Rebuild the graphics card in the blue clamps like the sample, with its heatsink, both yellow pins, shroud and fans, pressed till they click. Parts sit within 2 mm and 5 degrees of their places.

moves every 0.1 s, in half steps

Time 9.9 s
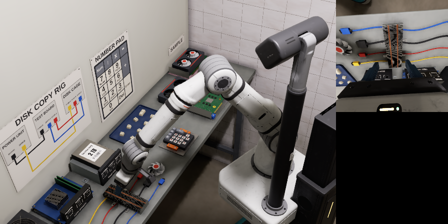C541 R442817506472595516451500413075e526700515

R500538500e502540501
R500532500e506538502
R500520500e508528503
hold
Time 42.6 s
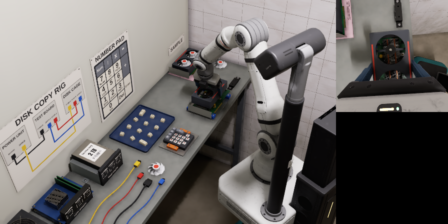C541 R533817644517594529585501448097e560699570

hold
hold
R500500500
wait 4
R500502500
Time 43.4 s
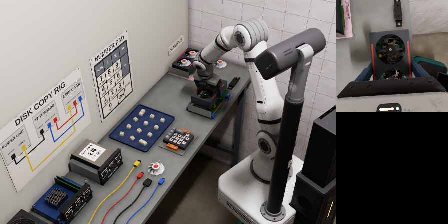C541 R533817644517594529585501448097e560699570

R500504500
R500508500
R500510500
R500512500
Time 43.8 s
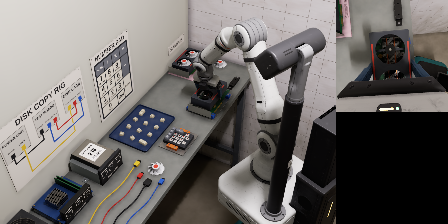C541 R533820644517594529585501448097e560699571

R500514500
R500518500
R500520500
R501522498
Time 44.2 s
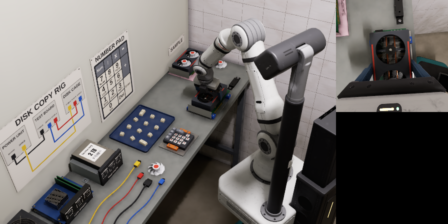C541 R533824644517594529585501448097e558701573

R501522498
R500522500
R500526500
R500528500499500502500
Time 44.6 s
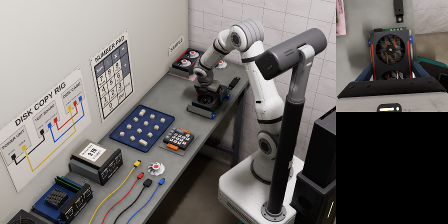C541 R534825644517594529585500448097e557702575

R500524500
R500512500
R500498500
R500494500
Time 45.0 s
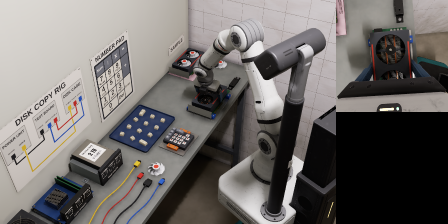C541 R534825644517594529585500448097e557702574

hold
hold
R499498502499500502513
R499500502
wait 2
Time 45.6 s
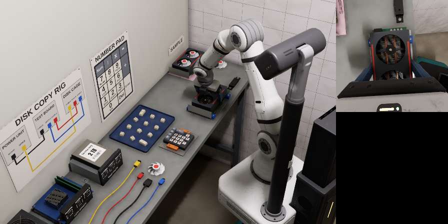C541 R534825644517594529585500448097e557702574

hold
hold
hold
hold
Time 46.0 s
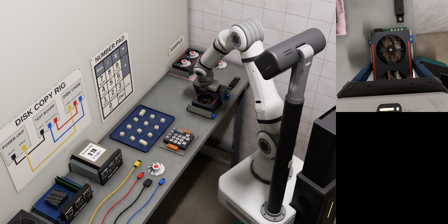C541 R533825644517594529585501448110e557702574

hold
hold
R501480498
R500458497
R494444488500502503500
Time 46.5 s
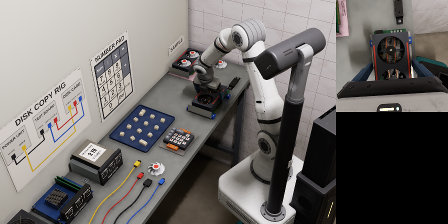C541 R533821644517594529585501448110e559700572

R484444474499506504492
R465464445496512509500
R448486418494516515485
R442498403492518519500
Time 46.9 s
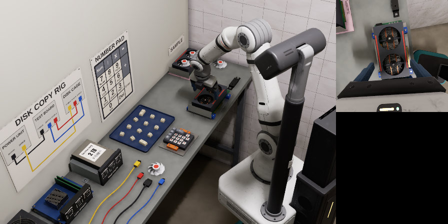C541 R528813635513596526582505443102e562696562

R441500401490520517491
R441502401490520517500
R441504401490520517494
R441502401489522519500
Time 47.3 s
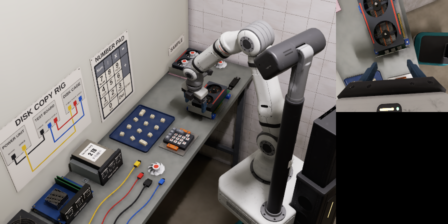C541 R513813611502598519570512430083e562693554

R440500399487522518493
R438500401487520515500
R440502402487520515494
R440502402487520515500
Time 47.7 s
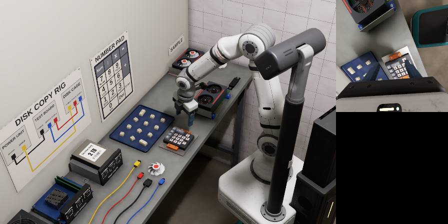C541 R501813593494599512559513420071e561692547

R440500399485520517494
R440500399485522517500
R441500401485522514493
R440500402485520514500
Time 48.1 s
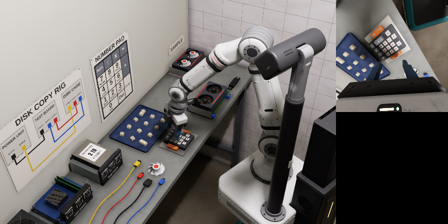C541 R487813569483599503542510410056e559692542

R438502401485520514494
R442506403483520513500
R446512411483518513500
R458530432487514511500
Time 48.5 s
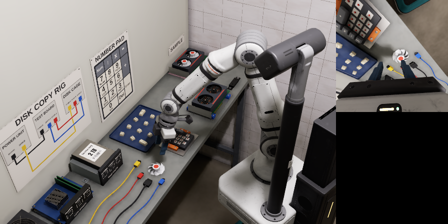C541 R474814549474596496528503404050e554693538

R471546454493510507500
R485548477
R495540489497502500497
R500524497497500500500
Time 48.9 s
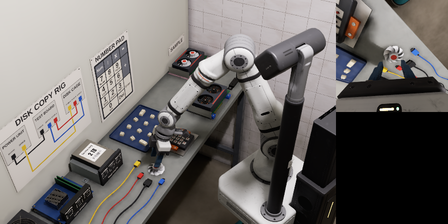C541 R470824542471595493523500403050e545696537

hold
hold
hold
hold
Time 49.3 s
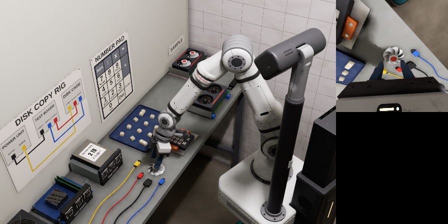C541 R470825542471595493524500403047e544697538

R502512494
R503522490500500500495
R501524491
R500518497500500500494
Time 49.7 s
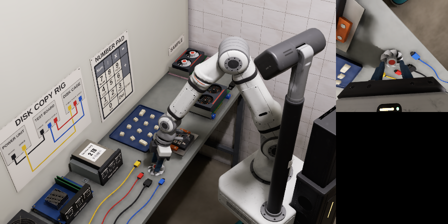C541 R470828541471595493524500403042e542698537

R500512500
R500508500
hold
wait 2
R500500500500500500479
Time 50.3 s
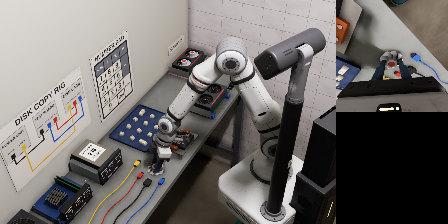C541 R470830541471595493524500403039e540699538

hold
hold
hold
hold
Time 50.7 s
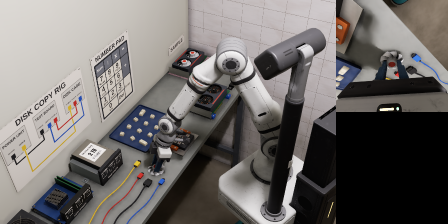C541 R470831541471595493524500403028e540699538

hold
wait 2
R500482500
R500460503
R506436512500504500500
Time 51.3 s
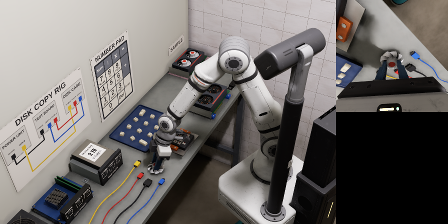C541 R470826541471595493524500403028e543697537

R514424525501510498500
R529430548502518497500
R541446569501526496500
R549470585502532494500
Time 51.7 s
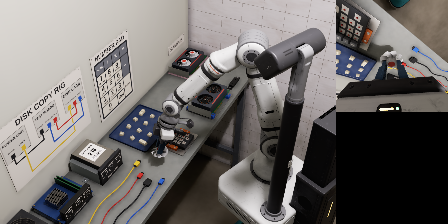C541 R476812551471596497511500401028e558692537

R554488593502534494500
R557500595504534495500
R557502595504536495500
R557502595505536496500
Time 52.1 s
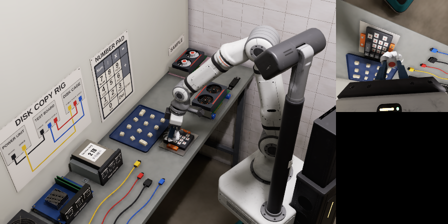C541 R487810568474597504489501401028e565690540

R557502595505536496500
R557500595504536498500
R557500595506536499500
R557502595506536499500
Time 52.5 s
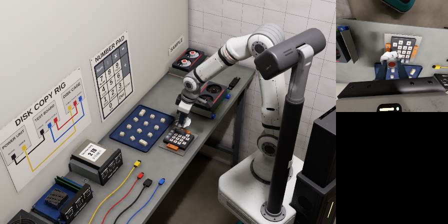C541 R499810589478597512463503407028e568690544

R555502594506536499500
R556500597507536500500
R556500597506536502500
R557502595508536503500
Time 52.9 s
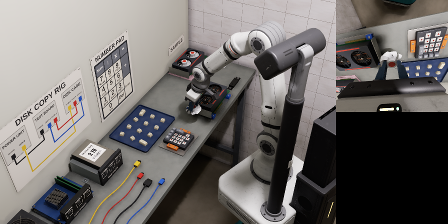C541 R513810611482596522437506422028e569691549

R555502594508534503500
R553502590508534503500
R549506582506530505500
R532516558505520504500
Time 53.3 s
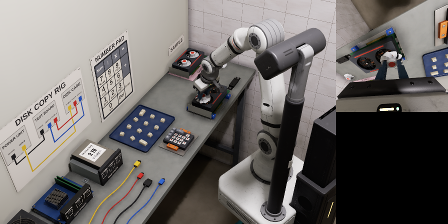C541 R525811630486594531420507440028e569692556

R516526529503510500500
R506520509503504500500
R502510501
hold
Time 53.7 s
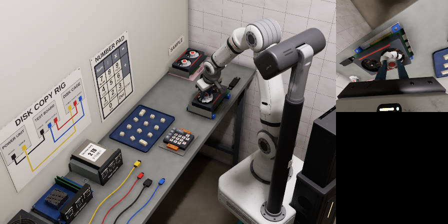C541 R527814634487594533417508444028e568693560

hold
hold
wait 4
R500500500498500499500
R500502500
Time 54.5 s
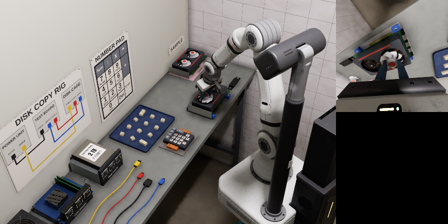C541 R527815634487594532417508444028e568693560

R500504500
R501506498
R500506497
R498506496499502502500
